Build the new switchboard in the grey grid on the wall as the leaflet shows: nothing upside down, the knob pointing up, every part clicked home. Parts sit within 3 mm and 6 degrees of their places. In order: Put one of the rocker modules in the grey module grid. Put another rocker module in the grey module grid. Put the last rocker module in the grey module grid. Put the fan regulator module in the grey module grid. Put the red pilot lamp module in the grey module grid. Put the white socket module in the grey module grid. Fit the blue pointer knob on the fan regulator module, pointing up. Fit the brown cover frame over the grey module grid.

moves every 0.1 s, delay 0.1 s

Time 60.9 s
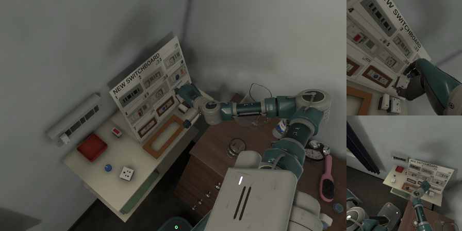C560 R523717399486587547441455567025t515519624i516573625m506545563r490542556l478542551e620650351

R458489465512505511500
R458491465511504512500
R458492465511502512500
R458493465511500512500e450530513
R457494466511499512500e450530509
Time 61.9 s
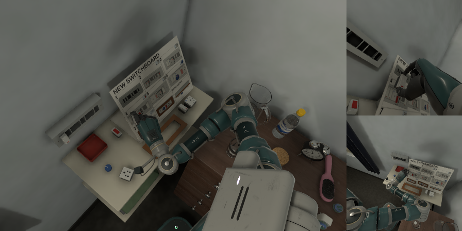C560 R477707363454549574474413542025t516519624i516573625m506545563r490543556l478542551e570678363

R456497470510492511500e467525486
R456497470510491510500e464519486
R455497471510490509500e462511487
R456498473510490509500e463508487
R459498476510490508500e466505487
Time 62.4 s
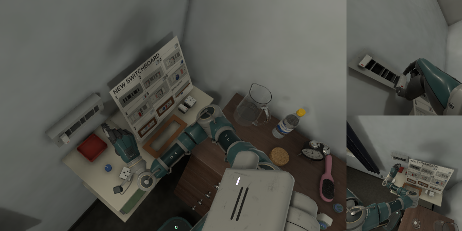C560 R453704347435525572487403522025t516519624i516573625m506545563r490543556l478542551e549689355

R464499480511490507500e471502489
R471500485510490507500e476500491
R477501490509492506500
R484500494506495503500
R490499496503497501500
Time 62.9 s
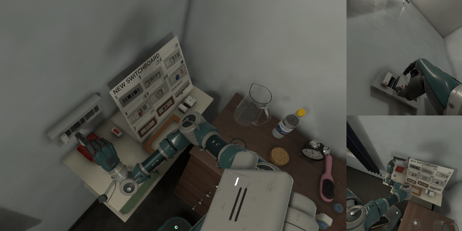C560 R435703337422503562499400503025t516519624i516573625m506545563r490543556l478542551e534691349

R495499498
hold
R499500498
R499500498
hold
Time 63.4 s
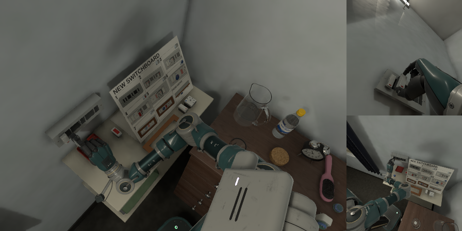C560 R432703336420500560500400501025t516519624i516573625m506545563r490543556l478542551e532691348

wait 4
R501500499
hold
hold
hold
R497500500501501500500
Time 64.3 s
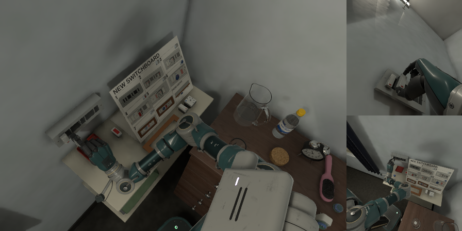C560 R432703337420500560500400501025t516519624i516573625m506545563r490543556l478542551e533691348

R495499503501502500500
R493499504
R493499505500501499500
R493500505
R493500504
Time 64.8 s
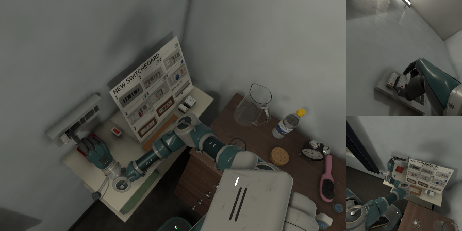C560 R429703339422500562499400500025t516519624i516573625m506545563r490543556l478542551e531691347

R493500504
R493499504
R492500507
R492500506
R492500506
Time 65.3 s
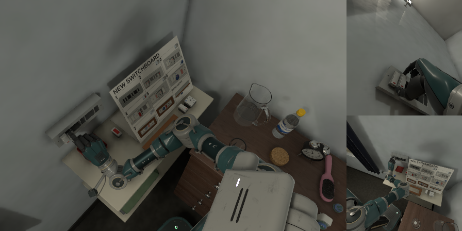C560 R425703342422500562500400500025t516519624i516573625m506545563r490543556l478542551e529691346

R492500505
R491500507e492496498
R490500508
R491500507
R495501504t501521495
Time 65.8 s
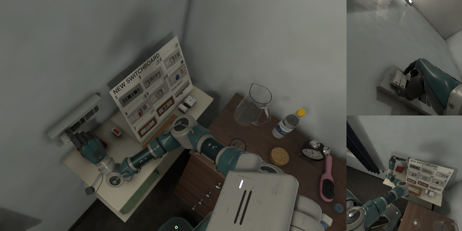C560 R423703343421500562500400500025t516519624i516573625m506545563r490543556l478542551e527690345

R500501501
R504501497
R504500497
R504500497
R503500497
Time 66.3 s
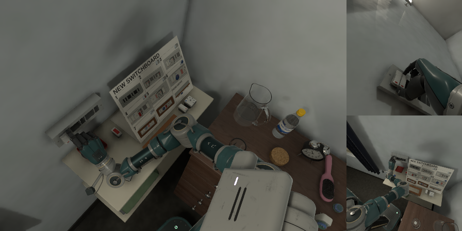C560 R423703343422501562499400500025t516520624i516573625m506545563r490543556l478542551e528690346

hold
Rt500516497i501483496
R504500496t500505499i500494499
R507500495t500499500i500501500
R518501494499500500500t500499500i500501500
R529502496498500498500t500498500i500502500
R539503505494500493500t500495500i500505500m500499503r500499502l500499501e534493521
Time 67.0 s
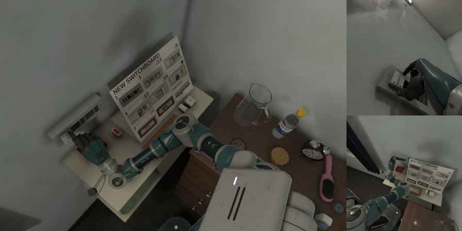C560 R427703342422501562499400501026t516519624i516574625m506545563r490543556l478542551e530690347

R546505513491500489500t500494500i500507500m500499507r500498506l501497503e545486526
R550505519489500487500t499495500m500498507r500499504l500499504e552482526
R549505522489500487500m500499507r500499503l500499503e555480522
R548506523488500486500m500500505r500499505l500499505e555476518
R547507524488500486500e555473514
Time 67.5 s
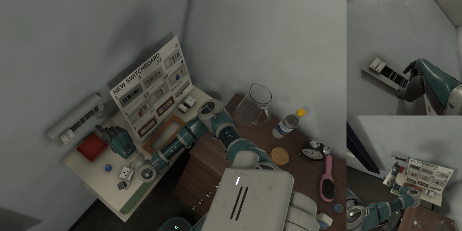C560 R451707350424526560480403516035t515513624i516581625m506543571r490541560l478540554e555683360

R546507526488500486500r500500504l501500504e556470510
R545508527488500486500l501500502e556469505
R545507528488500486500r500500501e555466500
R545508528488501486500r500500501e554466495
R545509528489501486500i499500500e552468490
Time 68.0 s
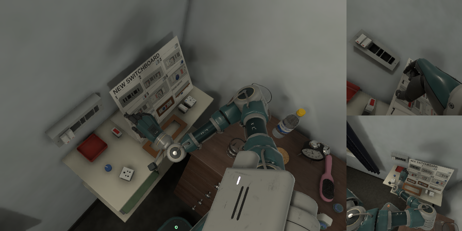C560 R476713366436558551455418536036t515512624i516581625m506544574r490540565l479539559e584667365

R544510529489500486500
R543511530488500485500
R543512531488500485500
R543513531488500486500
R543514530488500486500
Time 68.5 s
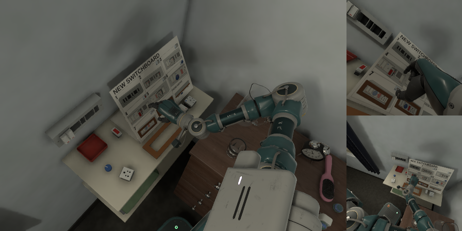C560 R501720382455582536436443552036t515512624i515582625m506544574r490540566l479539560e609653358

R542515530488501485500
R540517529488501485500
R535519526487500486500
R530520523488500487500
R521518517489500487500
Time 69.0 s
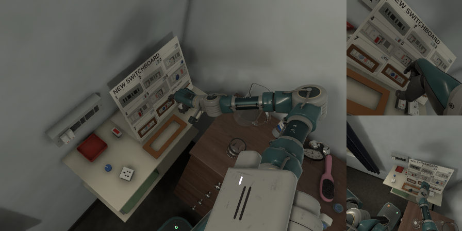C560 R523730399480597516425474561036t515512624i515581625m506544574r490540566l479539560e618647352

R515517512490500487500
R509513507492500490500e475481516
R505510502494500494500e482487511
R502505500497500496500e490496506
R501503498
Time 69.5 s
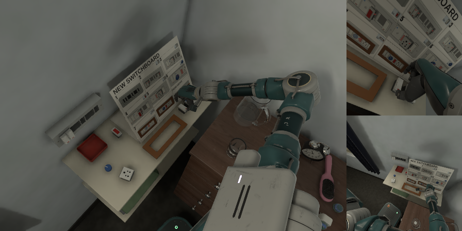C560 R531738406498600501423498563036t515512624i515581625m506544574r490540566l479539560e609639359

hold
hold
R499500498
hold
hold
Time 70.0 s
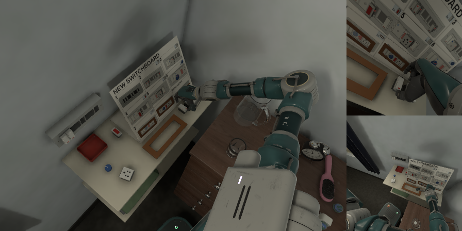C560 R532739406500600500423500563036t515512624i515581625m506544574r490540566l479539560e608639359

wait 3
R499500497
hold
hold
R500500497
R501503496
R502507496501501500500
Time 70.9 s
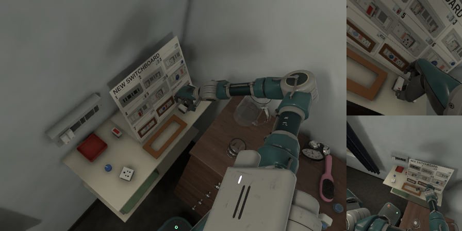C560 R531739405500600500423500563036t515512624i515581625m506544574r490540566l479539560e608640359

R502510497e502511500
R500509498e500510501
R500506498e499506501
R499503498e499503501
Re500501501
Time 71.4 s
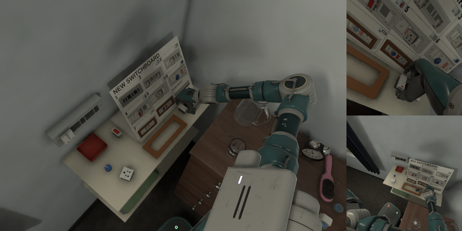C560 R532743405500600500423500564036t515512624i515581625m506544574r490540566l479539560e608644359

hold
hold
hold
R500500499t500506500i500494500
R500500500500499500500t500511500i500489500e499501502
Rt500512500i500488500e499501501
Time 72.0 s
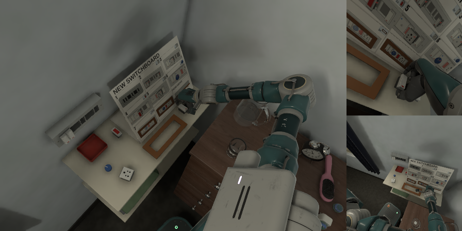C560 R532744405500600500423500564032t515515624i515578626m506544574r490540566l479539560e608644359

Rt500510500i501487500
Rt500505499i501492498r500500499l500500499
Rt501513497i502485496m500500497r500500497l500500498
Rt502521495i503479494l501500497
R500499498m500500497r500500497
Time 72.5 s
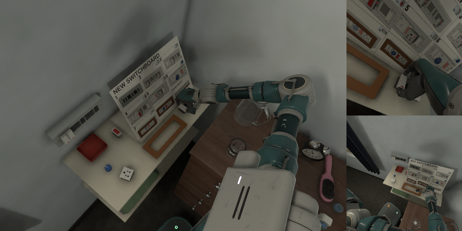C560 R532744405500600500423500563025t515518624i515573625m506544572r490540564l479539558e608644359

R500495496t502523495i503478495m500500497r500500497l501501497
R500490494501500501500m500500497
R500483489504500505500i503478494m500500497r500500497l500500498
R497476484508500509500m500500497r500500497l500500498
R491473478510500512500
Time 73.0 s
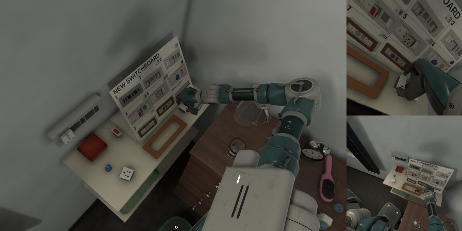C560 R532738403495600504423493563025t515519624i515572626m507544568r490540560l479539554e613645356

R485472474511500513500m500500497r500501497l500501498
R479474473511500513500
R474476474511499513500
R471477474511499513500i502479494m500501498r500501499l500501499
R467478471512499514500
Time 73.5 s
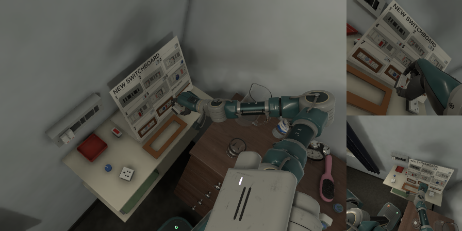C560 R522725390472593523428464559025t515519624i515572625m507544564r490541557l479540552e623648348

R464478469513499516500
R462479470513499516500r499501499l500501499e485518510
R460480470513499516500e482529510
R459483470513500516500
R458484472513500516500
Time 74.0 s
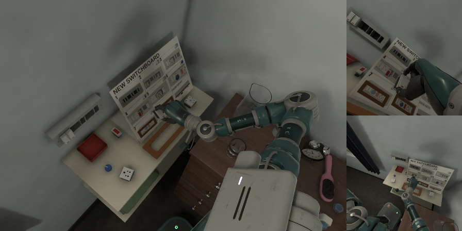C560 R502713375447574541442433547025t515518624i514572625m507545563r490542556l478542551e617655352

R457486474513499516500
R456488476513499516500
R455489478513500515500e455537508
R454490480513500515500e451535505
R454492483513500515500e450534501
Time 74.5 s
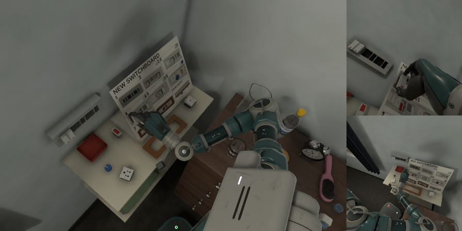C560 R478705363429545554465411528025t515518624i514572625m507545563r490542556l478542551e596675358

R455495488513499515500e451530498
R459499495513499515500e454525495
R466502502513500515500e458520493
R475504508511500513500
R484504509509499510500
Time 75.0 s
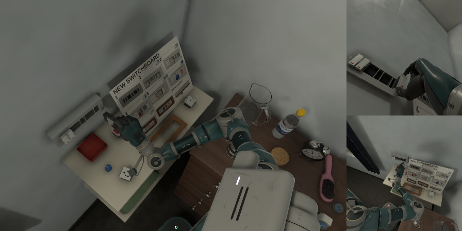C560 R456703360421510560493400506025t515518624i514572625m507545563r490542556l478542551e570691356

R492503507505500506500
R496502504
R498500501500500500500
hold
R500500499
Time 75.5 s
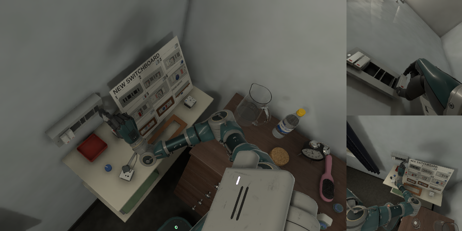C560 R452703364420500560500400500025t515518624i514572625m507545563r490542556l478542551e563694354

R500500499
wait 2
R497498500
R495497502501501500500
R493498503
R492499504
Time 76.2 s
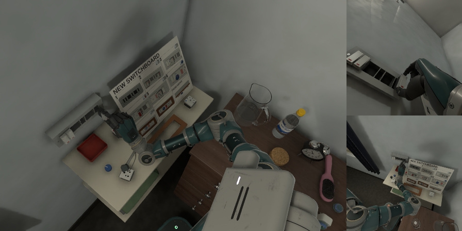C560 R451703365421500561500400500025t515518624i514572625m507545563r490542556l478542551e562693354

R492499504
R493499504
R493500504
R493500504
R493500504
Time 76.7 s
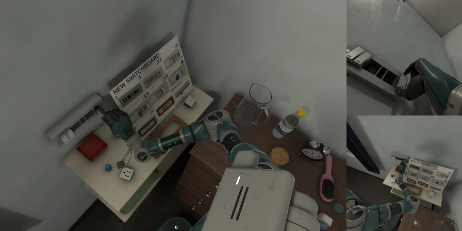C560 R447703368421499561500400499025t515519624i514572625m507545563r490542556l478542551e559694354

R492500505
R491500506
R491500506
R490500508
R489500509
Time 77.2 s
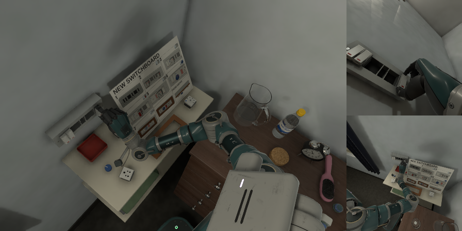C560 R444703369421499561500400499025t515519624i514572625m507545563r490542556l478542551e556694353

hold
R494500505
R498500501
R503500498
R503500497
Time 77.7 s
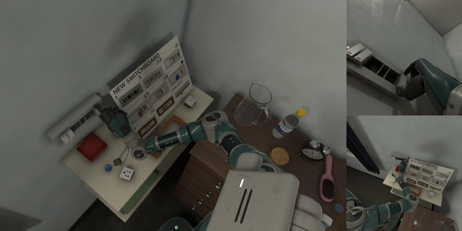C560 R444703370421500561500400500025t515519624i514573625m507545563r490542556l478542551e556694353

Re501497503
hold
hold
R502499496t501516497i503483496r500501500
R504499494500500500500t500506499i501494499
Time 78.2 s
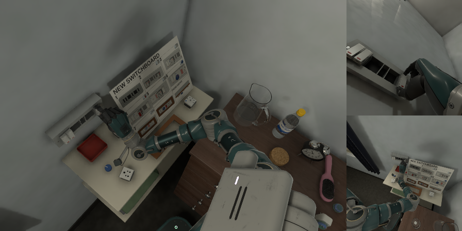C560 R444703370421500561500400500025t515519624i514573625m507545563r490542556l478542551e556693354

R510500486499501499500t500499500i500501500r500499500
R517500478498502499500t500499500r500499500
R529500478494505496500t500497500i500503500
R537500486490509493500t500492500i500508500m500499505r500499504l500498504
R542502495488511492500t500494500m500499506l500499503e535496500
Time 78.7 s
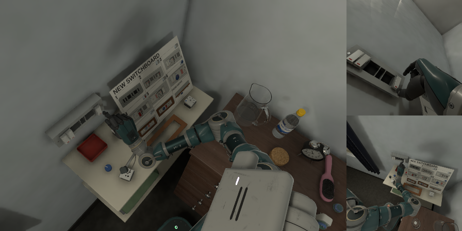C560 R454704363425508565495400507027t515518624i515575625m507545563r490542556l478542551e563694354

R543503504488511491500m500500507r500499507l501498506e535491502
R542504510488511490500m500500506l501500503e535489502
R542504514488512489500m500500505r500499503l500500503e535487502
R541504516489511488500r500500502l500500502e534483502
R540505518489510487500m500500502r500500502e533479502
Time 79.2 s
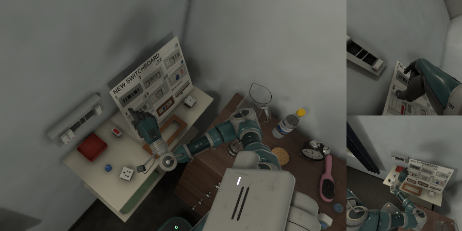C560 R478707368444537574480407531035t515512624i515581625m507544573r490540563l478540557e583690355

R539506520489508486500r500500502e533475502
R539507522489507486500l501500501e533472501
R538507523489505485500r500500501e533469500
R537507524488503484500e533466498
R537508525488501485500l500499501e535463495
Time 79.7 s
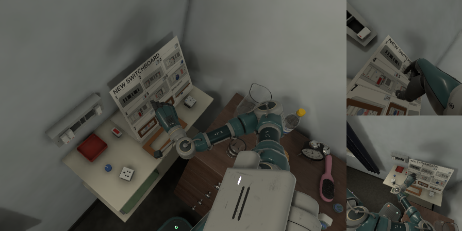C560 R499712381467564569462424552035t515512624i515581625m507544574r490540566l479540559e600676356

R537509526488499485500
R536511526487497486500
R535513527486495487500
R535514528485494488500
R535515528485493489500
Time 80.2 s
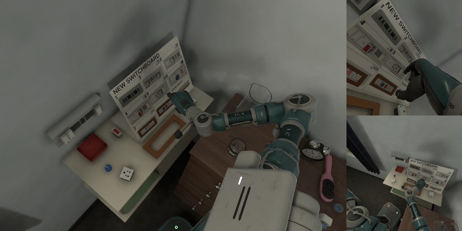C560 R519720396484585551441451564035t515512624i515581625m507544574r490540566l479539560e617658352

R534518527484492491500
R532520526484492492500
R525518522485494494500
R518516516487495495500
R514515513488495496500
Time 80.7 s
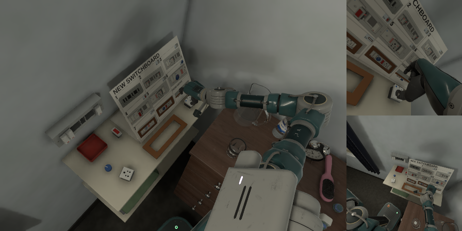C560 R535730410493597524427479565035t515512624i515581625m507544574r490540566l479539560e623651348

R511514510489495496500
R508513508488495496500
R506512506489495497500
R503509503492497498500
R502505500495498499500
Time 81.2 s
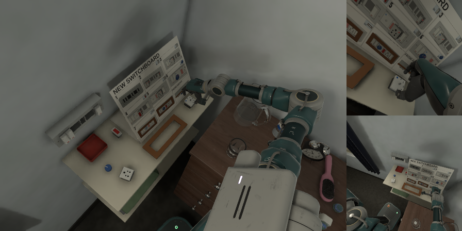C560 R541738415499600503421497561035t515512624i515581625m507544574r490540566l479539560e618652352

R500502498
R500501498
hold
hold
hold
R500503497500501499500
